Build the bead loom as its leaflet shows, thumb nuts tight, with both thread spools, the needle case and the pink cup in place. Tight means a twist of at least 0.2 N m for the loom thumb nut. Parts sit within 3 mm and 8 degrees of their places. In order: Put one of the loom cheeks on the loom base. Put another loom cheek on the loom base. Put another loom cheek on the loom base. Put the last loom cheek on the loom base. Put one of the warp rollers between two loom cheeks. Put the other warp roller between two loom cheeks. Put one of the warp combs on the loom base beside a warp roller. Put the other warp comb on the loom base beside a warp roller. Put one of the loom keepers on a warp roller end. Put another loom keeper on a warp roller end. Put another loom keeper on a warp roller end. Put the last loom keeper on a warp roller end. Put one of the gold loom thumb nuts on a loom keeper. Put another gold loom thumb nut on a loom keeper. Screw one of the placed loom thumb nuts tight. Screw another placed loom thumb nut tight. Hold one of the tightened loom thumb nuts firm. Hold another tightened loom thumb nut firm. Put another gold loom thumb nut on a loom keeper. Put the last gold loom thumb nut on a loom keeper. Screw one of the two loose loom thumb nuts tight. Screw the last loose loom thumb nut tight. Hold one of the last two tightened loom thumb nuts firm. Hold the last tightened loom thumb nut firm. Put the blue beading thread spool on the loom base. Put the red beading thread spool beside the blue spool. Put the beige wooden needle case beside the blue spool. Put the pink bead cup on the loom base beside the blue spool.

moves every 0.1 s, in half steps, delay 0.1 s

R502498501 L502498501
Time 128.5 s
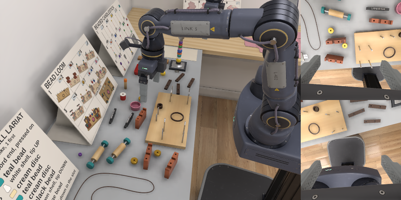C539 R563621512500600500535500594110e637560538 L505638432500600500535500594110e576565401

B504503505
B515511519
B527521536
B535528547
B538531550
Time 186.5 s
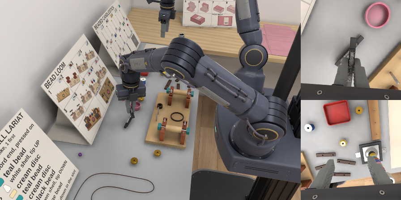C539 R523651571500600500529500596061e591567539 L487691466499600500595501531009e527591408

L629460455501414498500e577420470
L625464456501414498500
L622476459501418498500
L612492463501426498500
L574520475501452498500
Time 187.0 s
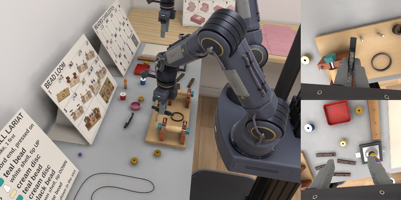C539 R523651571500600500529500596061e590567539 L522681455499600500540500592009e548571401

L535538487501476498500
L509532496
hold
hold
hold
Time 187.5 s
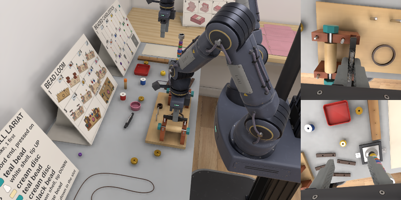C539 R523651571500600500529500596061e590567539 L532687451500600500518500598009e550569403

hold
L502504499
L502508499
L502510499
L501510498
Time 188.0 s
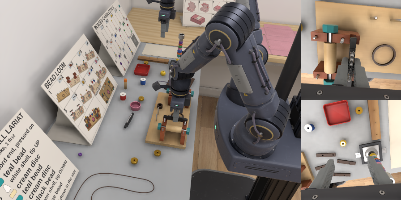C539 R523651571500600500529500596061e590567539 L532688451500600500519500598009e550569404

L501510498
L502510499
L502510499
L502510499
L501510498
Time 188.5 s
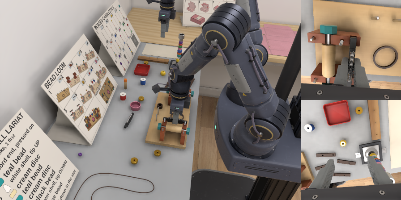C539 R523651571500600500529500596061e590567539 L532691452500600500518500598009e548570406

L501508498
L501504498
L502502499
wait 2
L502500499500500500510
L502500499500500500509
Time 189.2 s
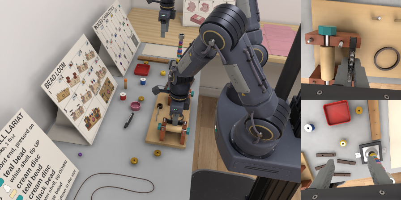C539 R523651571500600500529500596061e590567539 L532692452500600500519500598009e547571407

hold
hold
hold
hold
L501486498
L501464498
